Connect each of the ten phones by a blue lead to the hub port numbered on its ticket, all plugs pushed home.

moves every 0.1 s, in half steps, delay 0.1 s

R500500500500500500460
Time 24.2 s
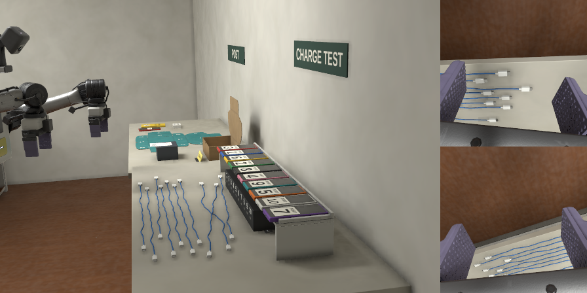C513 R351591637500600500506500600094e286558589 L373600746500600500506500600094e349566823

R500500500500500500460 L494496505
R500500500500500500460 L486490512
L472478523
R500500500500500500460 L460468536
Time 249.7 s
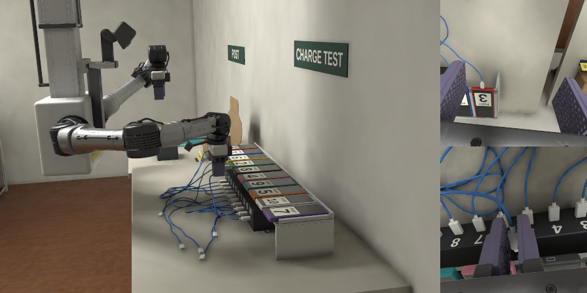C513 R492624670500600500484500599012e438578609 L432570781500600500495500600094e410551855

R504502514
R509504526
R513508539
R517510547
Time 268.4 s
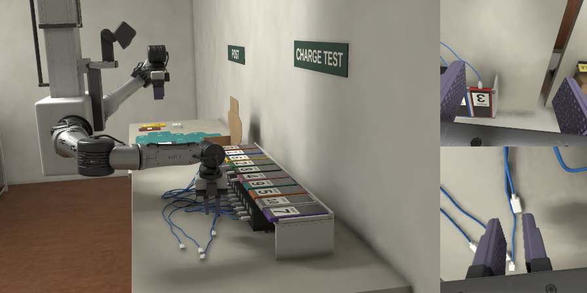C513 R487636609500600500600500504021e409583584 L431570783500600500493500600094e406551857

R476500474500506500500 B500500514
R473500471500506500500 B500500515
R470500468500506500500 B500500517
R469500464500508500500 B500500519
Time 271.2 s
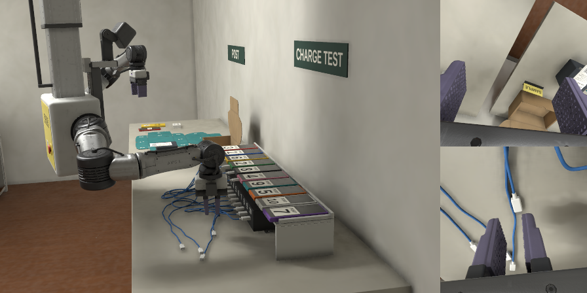C513 R487636609500600500600500504021e408592585 L406570807500600500459500591094e358551867

hold
R502512501500498500500
R501526502500496500500
R503542503500494500500
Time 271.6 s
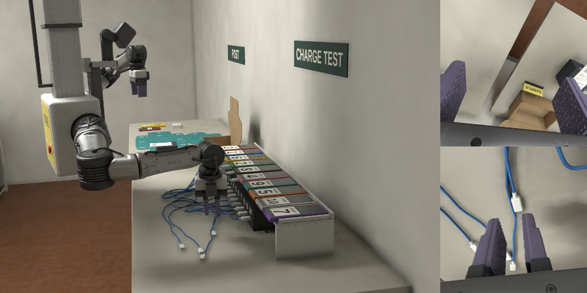C513 R487638609500600500600500505021e408592585 L406570807500600500459500591094e358551867

R503552505500494500500
R503548503500494500500
R501540502
R500532500
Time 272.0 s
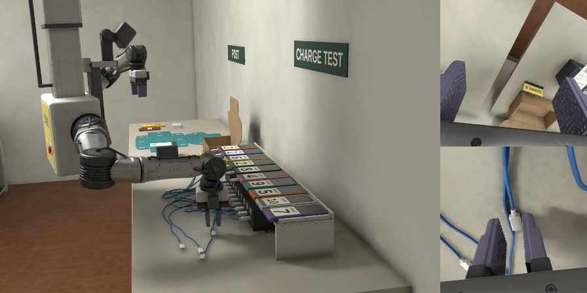C513 R487648610500600500600500509021e410592586 L406570807500600500459500591094e358551867

R500526500
R500514500
R500504500
hold
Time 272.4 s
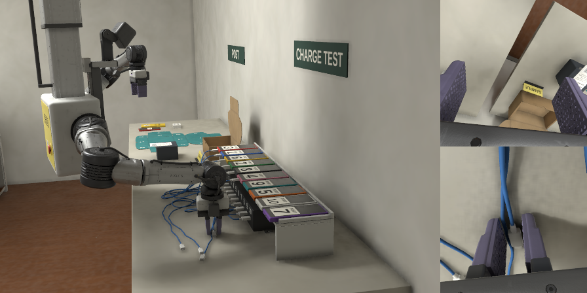C513 R487653610500600500600500509021e410591586 L406570807500600500459500591094e358551867

hold
R500500500500500500479
hold
hold
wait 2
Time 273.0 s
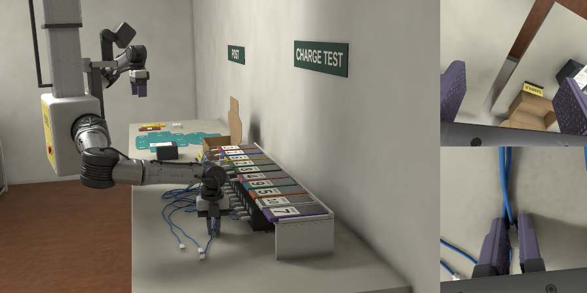C513 R487653610500600500600500509012e410591586 L406570807500600500459500591094e358551867

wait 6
R502500501
hold
hold
hold
R498486499
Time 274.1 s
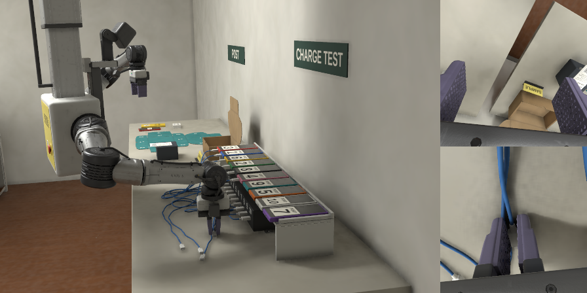C513 R487653610500600500600500509012e411591586 L406570807500600500459500591094e358551867

R496470499500498500500
R497464495500490500500e490504497
R501464490500482500500e494506498
R503466488500472500500e498502499
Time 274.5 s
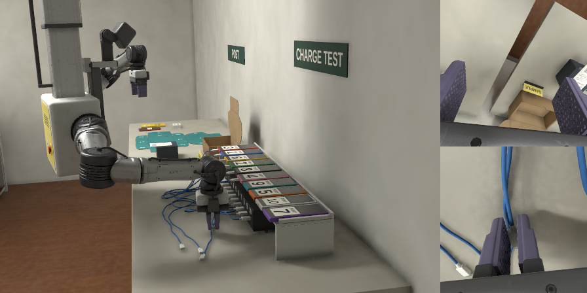C513 R487647609500600500599500514012e409592586 L406570807500600500459500591094e358551867

R506468487500466500500e504498501
R508472486500462500500e506498502
R509472484500460500500e506500502
R509472484500462500500e504500501
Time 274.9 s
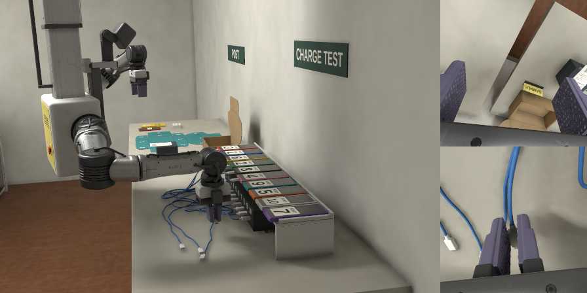C513 R488640606500600500592500539012e409592586 L406570807500600500459500591094e358551867

R507474483500462500500e504500501
R507474483498462499500
R509476484498462499500
R509476484500462500500
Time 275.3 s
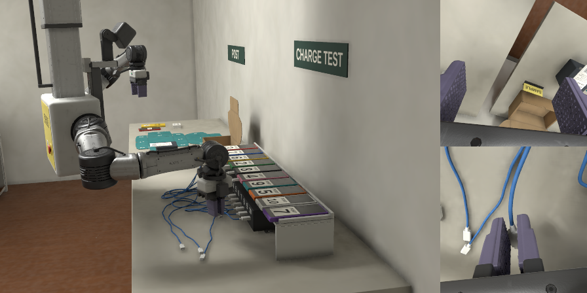C513 R490634603500600500577500564012e410591586 L406570807500600500459500591094e358551867

R510478482500462500500
R511480483500462500500
R512482481499462502500
R515482479500462500500
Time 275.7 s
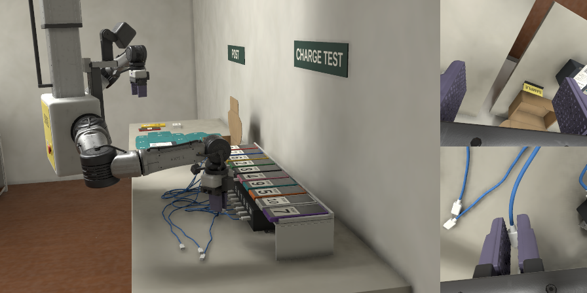C513 R492629599500600500556500583012e412590586 L406570807500600500459500591094e358551867

R517482478500460500500
R518484476500460500500
R518486476500462500500
R520490475498462499500
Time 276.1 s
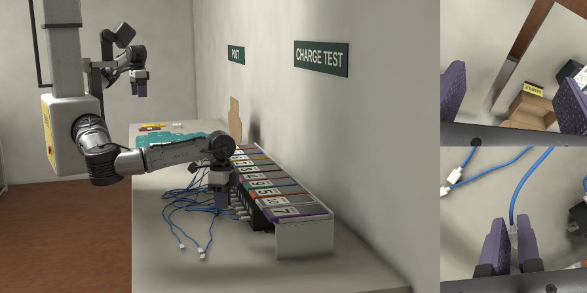C513 R496626594500600500529500596012e415589587 L406570807500600500459500591094e358551867

R520492475498462499500
R520492475500462500500
R521494477500462500500
R521496479500466500500
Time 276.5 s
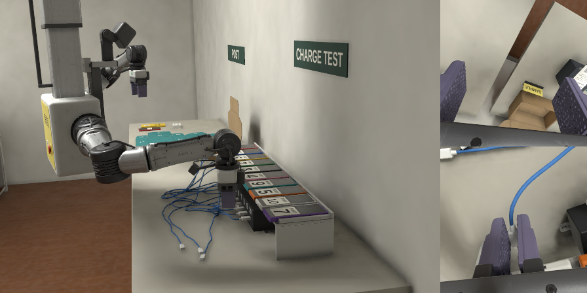C513 R500624588500600500500500600012e420588589 L406570807500600500459500591094e358551867

R521498479500472500500
R523500480500484500500
R523502480
R514500488
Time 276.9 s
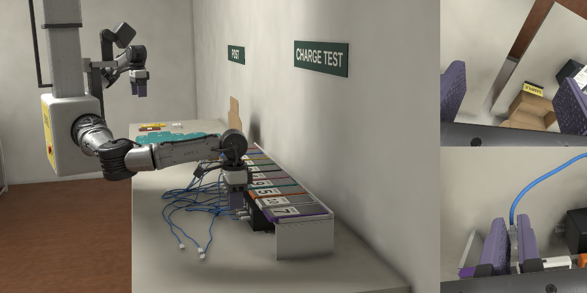C513 R505624584500600500484500599012e425587591 L406570807500600500459500591094e358551867

hold
R500500500
hold
R501500502
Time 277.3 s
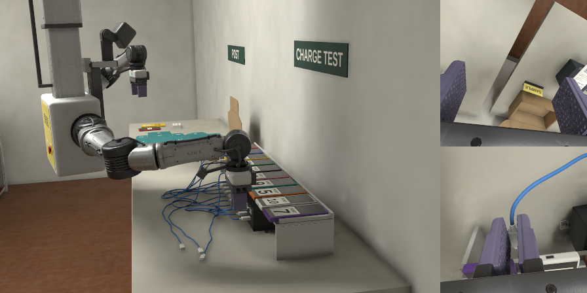C513 R506624583500600500484500599012e426587591 L406570807500600500459500591094e358551867

R504502514
R509506526
R513510539
R517510547
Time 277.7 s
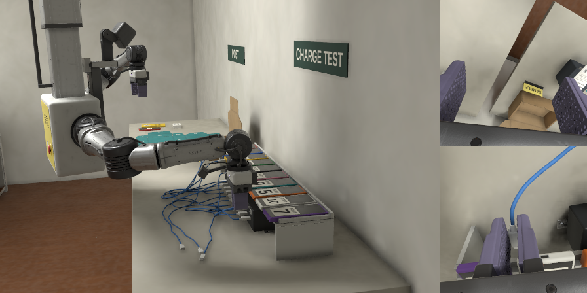C513 R508624587500600500484500599012e427587592 L406570807500600500459500591094e358551867

R522506538
R525502520
R522500509501500498500
R518500503
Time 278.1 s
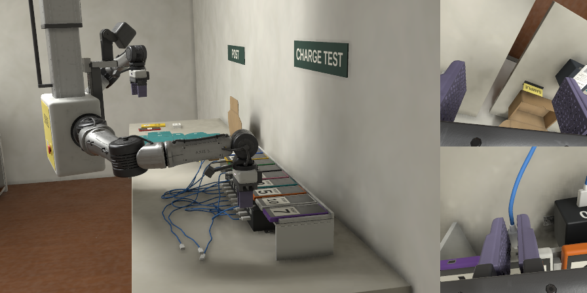C513 R512626593500600500484500599012e431586594 L406570807500600500459500591094e358551867

R516500503
R520502504
R525502506
R527502506
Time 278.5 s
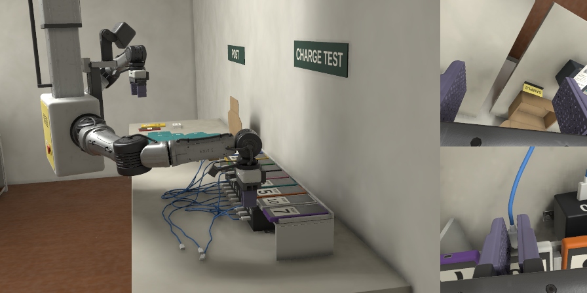C513 R514625593499600500484499599012e434585596 L405570806500600500459500591094e359551867

R528502504
R524500505
R512498502
R502498501
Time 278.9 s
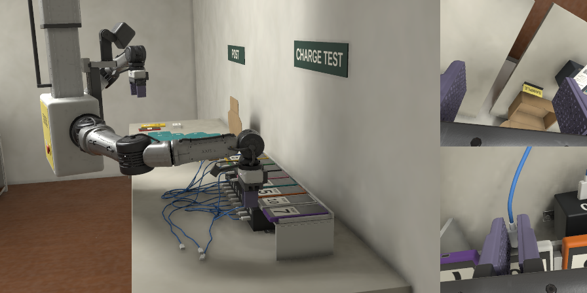C513 R515626594498600500484500599012e435586596 L405570807500600500459500591094e358551867

R499498502
hold
hold
hold
